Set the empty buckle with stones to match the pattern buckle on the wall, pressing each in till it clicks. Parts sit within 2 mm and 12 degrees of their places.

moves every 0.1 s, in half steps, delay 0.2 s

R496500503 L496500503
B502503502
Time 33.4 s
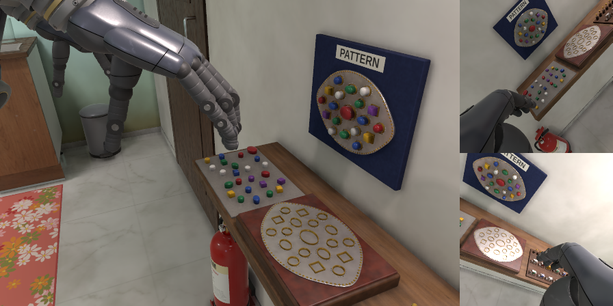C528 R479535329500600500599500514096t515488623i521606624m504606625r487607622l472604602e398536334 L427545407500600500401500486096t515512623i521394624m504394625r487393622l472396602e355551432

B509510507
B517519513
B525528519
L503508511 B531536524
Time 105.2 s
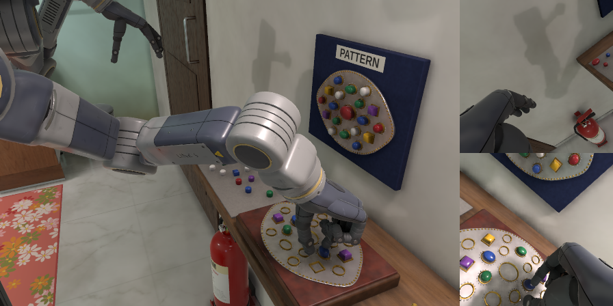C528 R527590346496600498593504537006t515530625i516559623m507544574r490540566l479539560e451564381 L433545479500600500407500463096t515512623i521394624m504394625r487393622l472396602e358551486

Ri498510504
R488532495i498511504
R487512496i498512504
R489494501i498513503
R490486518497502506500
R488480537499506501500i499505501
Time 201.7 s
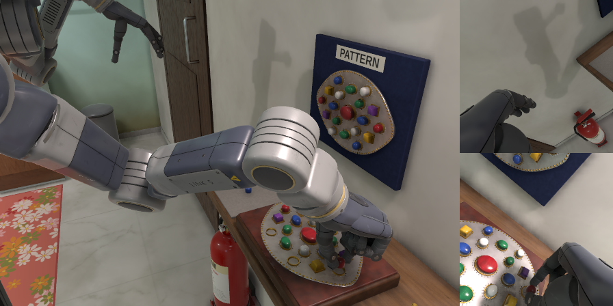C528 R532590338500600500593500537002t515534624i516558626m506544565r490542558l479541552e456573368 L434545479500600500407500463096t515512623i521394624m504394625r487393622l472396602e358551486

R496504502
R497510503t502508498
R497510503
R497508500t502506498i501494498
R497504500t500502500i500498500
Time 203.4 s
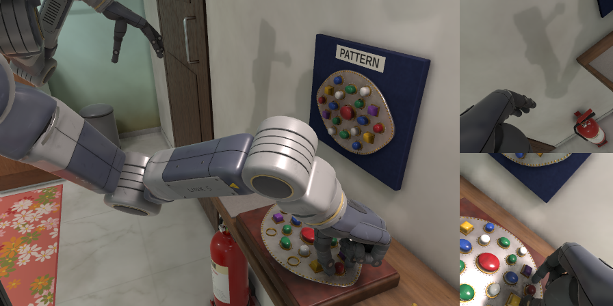C528 R533592339500600500593500537009t515530625i515564626m507543572r490539562l478540556e454574367 L434545479500600500407500463096t515512623i521394624m504394625r487393622l472396602e358551486

Rr500500502l500500502
Rr500501501
R497488500r500501502l501500502
R494476500
R487476496497502506500e520482507
R480484493495502512500
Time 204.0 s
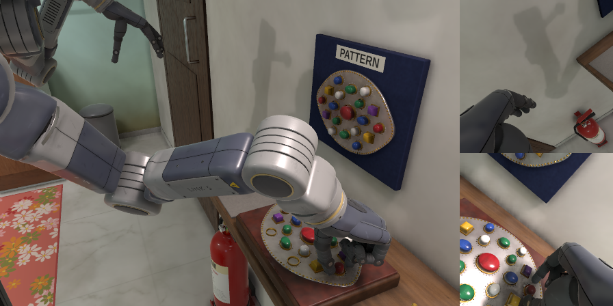C528 R533591339500600500593500537009t515530625i515564626m507543574r490540565l478540559e454574367 L434545479500600500407500463096t515512623i521394624m504394625r487393622l472396602e358551486

R481492494495500512500
R486500495498500509500
R493504499499500504500
R496508502
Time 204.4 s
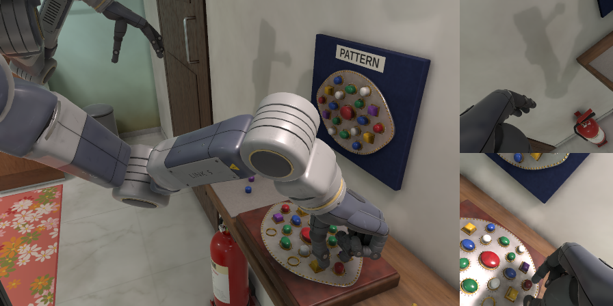C528 R529588337494600497593507536009t515530625i515564626m507543574r490540566l479540560e457571368 L434545479500600500407500463096t515512623i521394624m504394625r487393622l472396602e358551486

R496512502
R497518500
R497526500
R496532499i500501500
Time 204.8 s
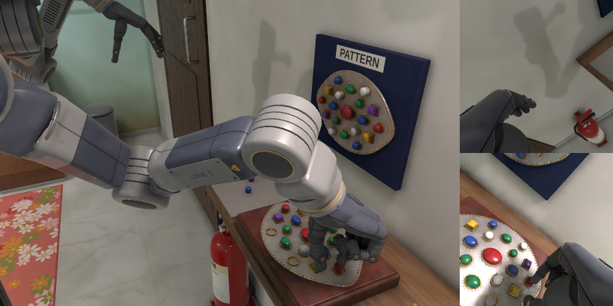C528 R529589337493600497593508536009t515530625i515564626m507543574r490540566l479540560e457572368 L434545479500600500407500464096t515512623i521394624m504394625r487393622l472396602e358551486

R493534499i500502500
R491538498
R491538498i499504501
Ri499505502
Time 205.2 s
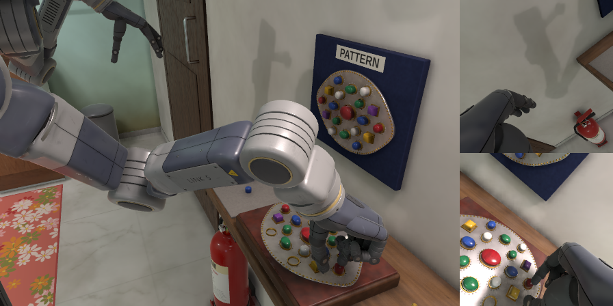C528 R530590337496600498593505536007t515530625i516561624m507543575r490540566l479540560e456573368 L433545479500600500407500463096t515512623i521394624m504394625r487393622l472396602e358551486

Ri499507503
hold
R489532498i498508504
R487512499i498509504
R487492499i498510504
R492482500i499508502
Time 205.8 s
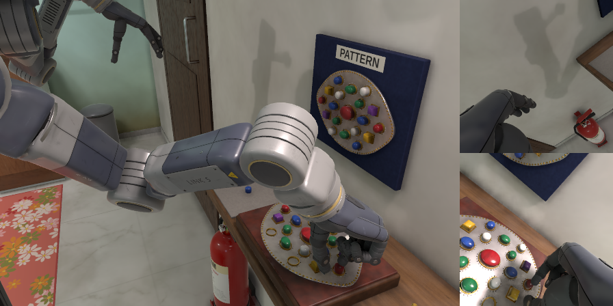C528 R530590337496600498593504536007t515530625i516560623m507543575r490540566l479540560e456573367 L433545479500600500407500464096t515512623i521394624m504394625r487393622l472396602e358551486

R494478500i500503501e517484508
R494490500i501496499
R496506502i501495498
R496514502
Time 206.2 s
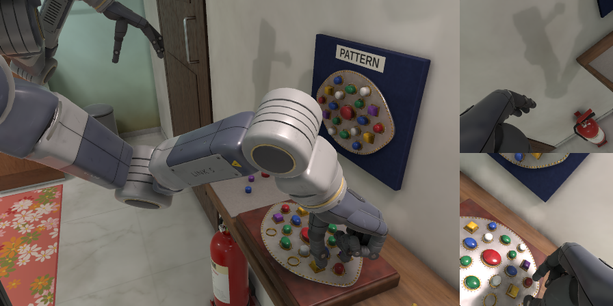C528 R529587337492600497593508536011t515530625i514569627m507543575r490540566l479540560e458571368 L434545479500600500407500464096t515512623i521394624m504394625r487393622l472396602e358551486

R497514500
R497514500
R497518500
R497526500
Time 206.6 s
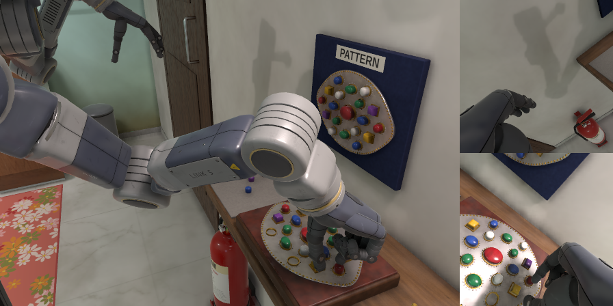C528 R528589337492600497593509536009t515530625i515564625m507543575r490540566l479540560e457572368 L434545479500600500407500463096t515512623i521394624m504394625r487393622l472396602e358551486

R496536499
R494540497i499503502
R491544498i499505503
Ri498507504
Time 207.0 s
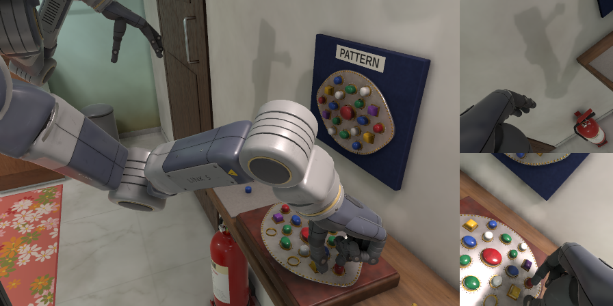C528 R530590337495600497593505536007t515530625i516560623m507543575r490540566l479540560e456573368 L433545479500600500407500463096t515512623i521394624m504394625r487393622l472396602e358551486

Ri498510504
Ri498512504
Ri498514504
R487540496i497515504
R487518496i497516504
R486494501i497517504
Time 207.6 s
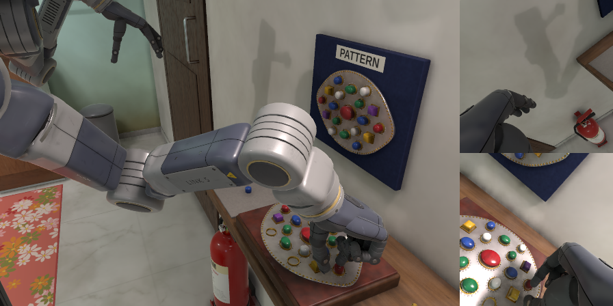C528 R530590337497600498593504536005t515530625i516557623m507543575r490540566l479540560e456573368 L433545479500600500407500464096t515512623i521394624m504394625r487393622l472396602e358551486

R487486515i498515503
R485482532i499508501e490490518
R474482550500500500500i501494499e472496523
R468488566500500497500i501490498e454504521
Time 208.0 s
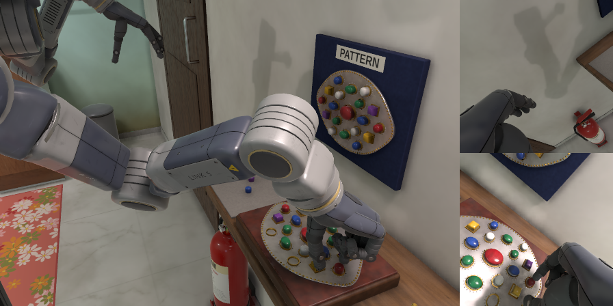C528 R528589337493600497593508536012t515530625i514570627m507543575r490540566l479540560e456573368 L434546479500600500407500464096t515512623i521394624m504394625r487393622l472396602e358551486

R465494578500500497500i501492498e440510519
R462498587501500499500e434510516
R460500590501500499500e434510511
R460500590503500497500e435510506
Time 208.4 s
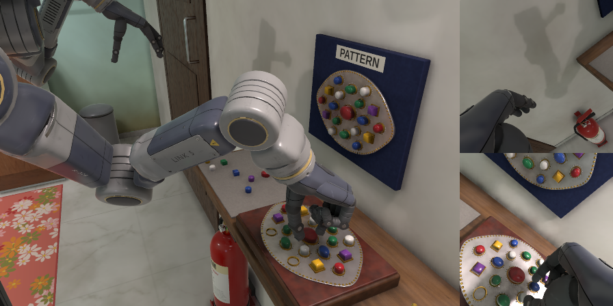C528 R523586350494600497593507536010t515530625i515566626m507543575r490540566l479540560e446573373 L434545479500600500407500463096t515512623i521394624m504394625r487393622l472396602e358551486

R461502591e441508503
R463504590500500497500e445506499
R461506591500498497500e449504497
R460508590503498497500e455502497
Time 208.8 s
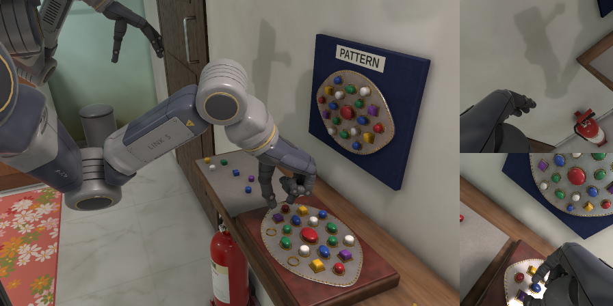C528 R514586372496600498593505536009t515530625i515564625m507543575r490540566l479540560e431576374 L434545479500600500407500464096t515512623i521394624m504394625r487393622l472396602e358551486

R462512584503500497500e460502497
R467518575e468502493
R475524561501500499500e477506487
R480530544501500496500e482508484
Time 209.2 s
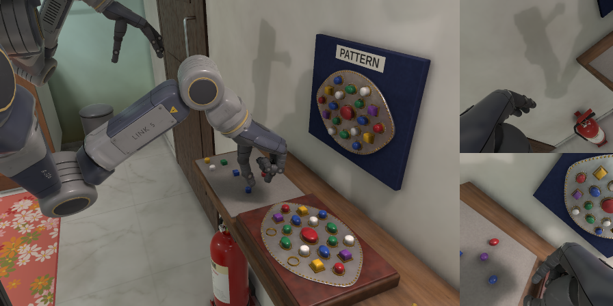C528 R506587391498600499593502536009t515530625i515564625m507543575r490540566l479540560e419577373 L434545479500600500407500464096t515512623i521394624m504394625r487393622l472396602e358551486

R487530523e488510484
R493524507
R496514502
hold
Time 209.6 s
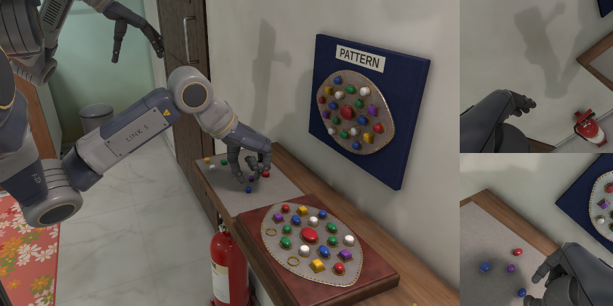C528 R503593401500600499593500536009t515530625i515564625m507543575r490540566l479540560e414579369 L434545479500600500407500464096t515512623i521394624m504394625r487393622l472396602e358551486

hold
hold
R499510501
R499522501
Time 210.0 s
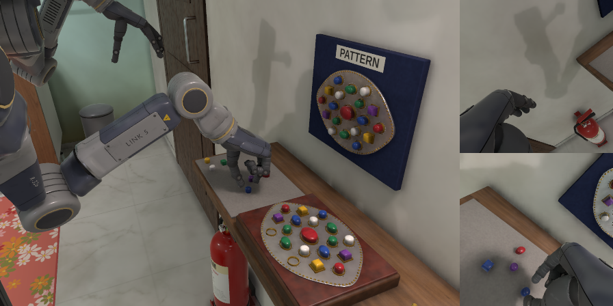C528 R502595401500600500593500536009t515530625i515564625m507543575r490540566l479540560e413580368 L434545479500600500407500463096t515512623i521394624m504394625r487393622l472396602e358551486

R497522500
R497514500501500499500
R496508502
hold
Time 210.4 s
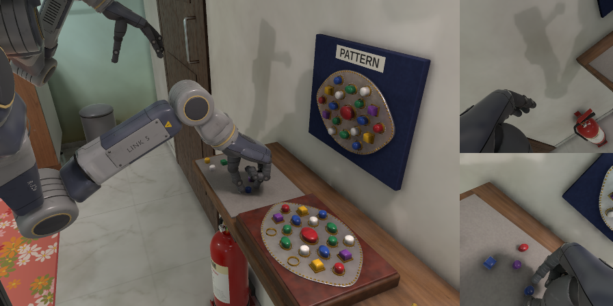C528 R503599401500600500593500536009t515530625i515564625m507543575r490540566l479540560e413581366 L434545479500600500407500463096t515512623i521394624m504394625r487393622l472396602e358551486

hold
Rt500504500i500496500
Rt500505500i500495500
Rt500505500
Rt500506500i501495500
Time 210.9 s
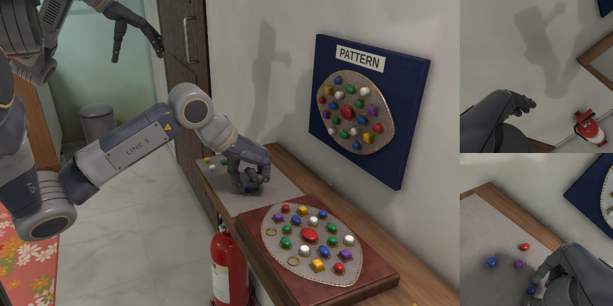C528 R503600402500600500593500536009t515530625i515564625m507543575r490540566l479540560e413582365 L434545479500600500407500463096t515512623i521394624m504394625r487393622l472396602e358551486

Rt501504499i501496499m500500499r500500499
Rt501508497i501493497m500500497r500500497l500500497
R497500500
R497488500t500510498i501491498m500500497r500500497
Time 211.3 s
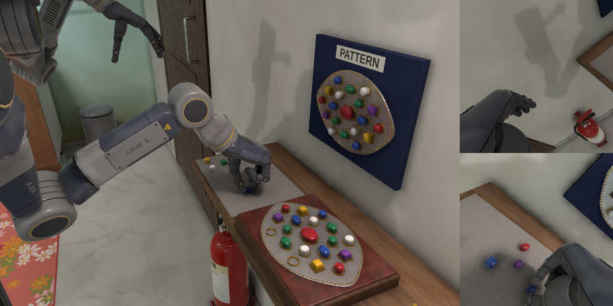C528 R502599401500600500593500536003t515534625i516560626m507543574r490540566l479540560e413582365 L434545479500600500407500463096t515512623i521394624m504394625r487393622l472396602e358551486

R497476497500504500500t500509498m500500497r500500497l500500498
R499464489500508500500m500500497l500500498
R504454477500510500500m500500497r500500497l500501498
R509458454500510500500
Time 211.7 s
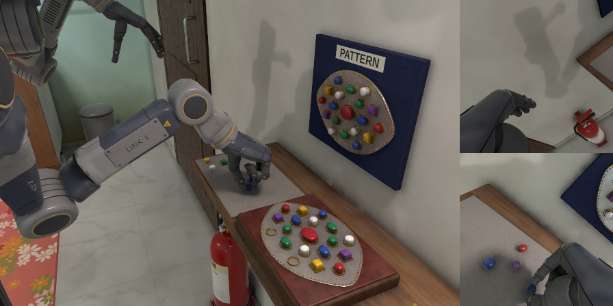C528 R503597401500600500594500535001t515535625i516559626m507544571r491540562l479540557e413581366 L434545479500600500407500464096t515512623i521394624m504394625r487393622l472396602e358551486

R515468433499510499500m500500497r500501498l500501498e519490517
R518476417499512499500
R519484413500512500500
R519492410500512500500m500501498r499501499l500500499
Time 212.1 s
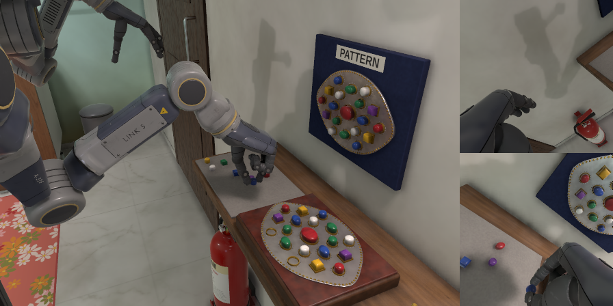C528 R504589393500600500596500529001t515535625i516559626m507544568r491540560l479541555e416579370 L434545479500600500407500463096t515512623i521394624m504394625r487393622l472396602e358551486

R519494410499512501500
R519498410499510501500e540498506
R521500411500510500500r500501499e541498505
R519502415499512499500e541500499
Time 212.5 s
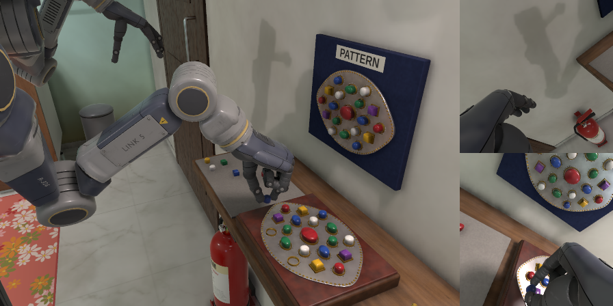C528 R510586371500600500598500519002t515535625i516559626m507545565r490541558l478541553e422579370 L434545479500600500407500464096t515512623i521394624m504394625r487393622l472396602e358551486

R517506421499512499500e541500496
R512510433500512500500e534500495
R508512449500512500500e524500494
R507514468499510499500
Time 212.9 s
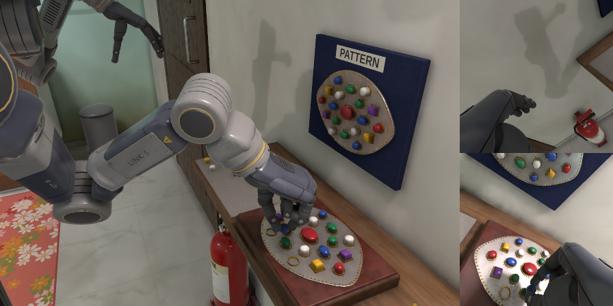C528 R515586352500600500599500510002t515535625i516559626m507545565r490542558l478541553e430579370 L434545479500600500407500464096t515512623i521394624m504394625r487393622l472396602e358551486

R502516486499508499500
R498510496
hold
hold
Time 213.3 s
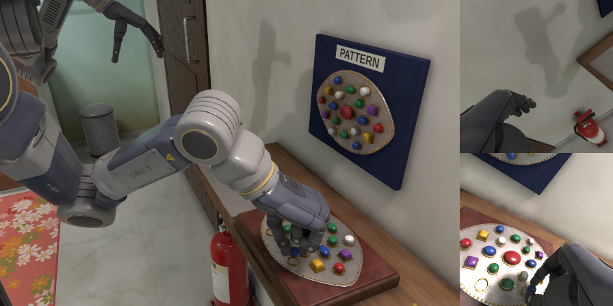C528 R517589344500600500600500504002t515535625i516559626m507545565r490542558l478541553e432580368 L434545479500600500407500463096t515512623i521394624m504394625r487393622l472396602e358551486

R497500500
hold
R497504500
R496510502
R496510502
R496508502t500506498i501493498
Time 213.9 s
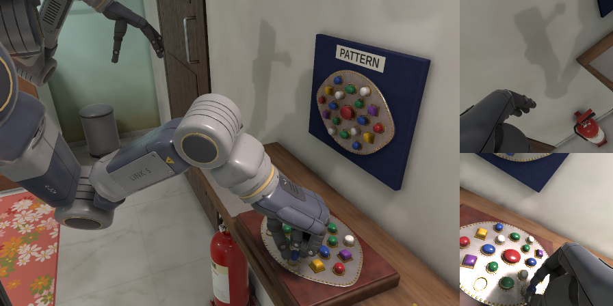C528 R517590343500600500600500502002t515535625i516559626m507545565r490542558l478541553e432581367 L434545479500600500407500463096t515512623i521394624m504394625r487393622l472396602e358551486

Rt500502499i500498499
Rt500499500i500501500
Rt500498500i500502500
Rt500497500i499503500
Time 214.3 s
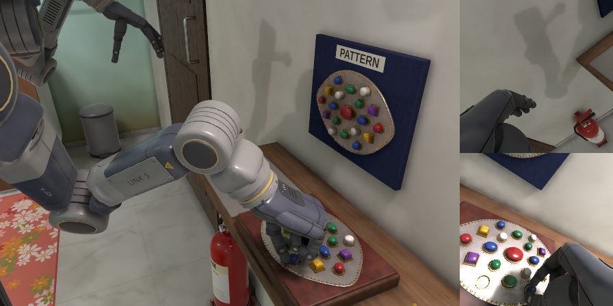C528 R517592344500600500600500502003t515534625i516559626m507545565r490542558l478541553e430582366 L434545479500600500407500463096t515512623i521394624m504394625r487393622l472396602e358551486

Rt500496500i499505500
Rm500500502r500500502l501499502
R497500500i500502500m500497505l501498503
Rm500498505r500499506l500499506
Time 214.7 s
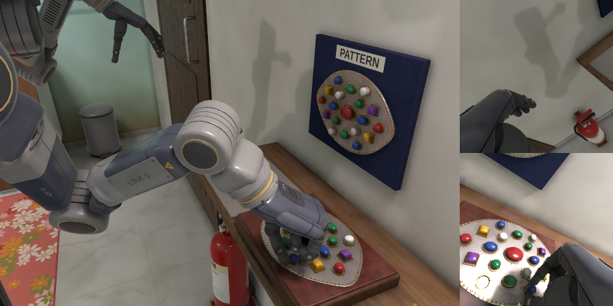C528 R517592344500600500600500502007t515531625i515563626m507545565r490542558l478541553e430582366 L434545479500600500407500463096t515512623i521394624m504394625r487393622l472396602e358551486

Ri500499499m499500503
Rm499500502r500499505
Rm500500502
Rm500500502l501500501
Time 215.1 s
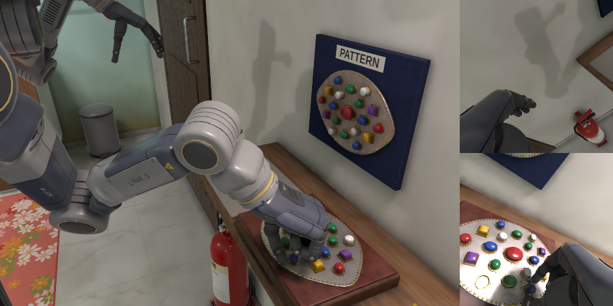C528 R517592343500600500600500502009t515529625i515565626m507542569r490541562l479539557e430582366 L434545479500600500407500463096t515512623i521394624m504394625r487393622l472396602e358551486

Rm500500502r500500501
Rm500500502
R497498503m500500502
R497488503
R496478502501500501500m500501501
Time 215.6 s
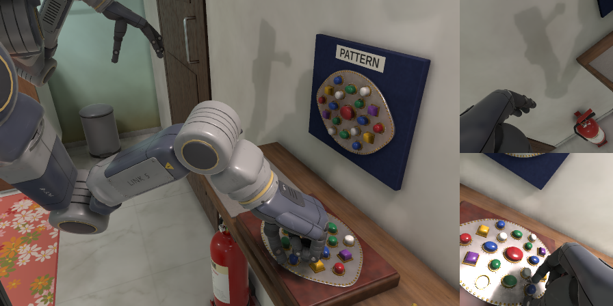C528 R517592343500600500600500502009t515529625i515564625m507543572r490540566l479539559e430582366 L434545479500600500407500463096t515512623i521394624m504394625r487393622l472396602e358551486

R487478499500500506500m500501501
R479484500499500513500
R479492500499500513500
R486498501500500508500
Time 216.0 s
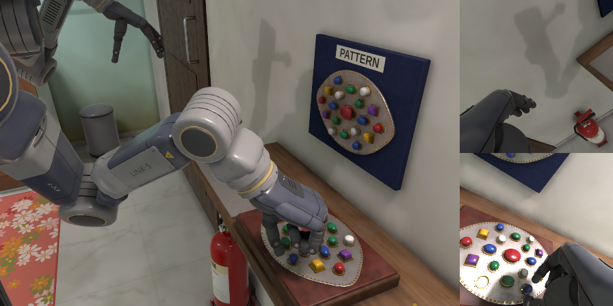C528 R516589344498600500600502502009t515529625i515564625m507543574r490540566l479539560e433580368 L434545479500600500407500463096t515512623i521394624m504394625r487393622l472396602e358551486

R492504500
R496508502
R497514500
R497518500
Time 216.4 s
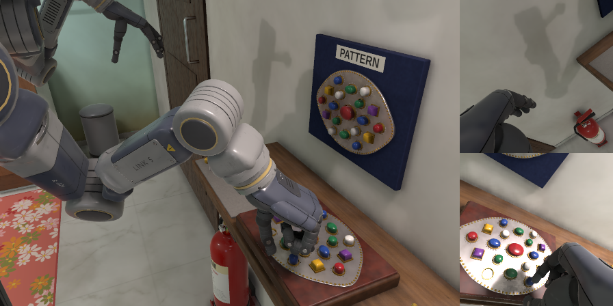C528 R513588343491600500600509502010t515529625i515564625m507543574r490540566l479539560e435579370 L434545479500600500407500463096t515512623i521394624m504394625r487393622l472396602e358551486

R496524499
R496530499
R494534497i499502502
R494536497i499504502
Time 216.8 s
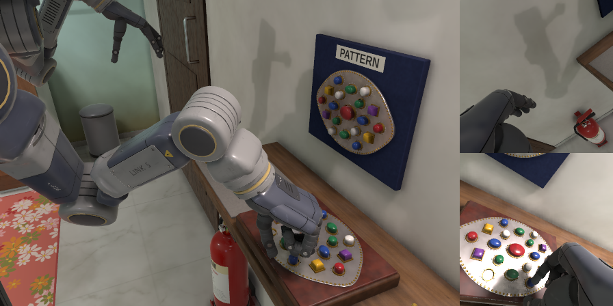C528 R513590344494600500600506502008t515529625i516562624m507543574r490540566l479539560e434580368 L433545479500600500407500463096t515512623i521394624m504394625r487393622l472396602e358551486

R491536498i499505503
Ri499507503
Rt500501500
Ri498509504
R490532499i498510504
R490514499i498511504
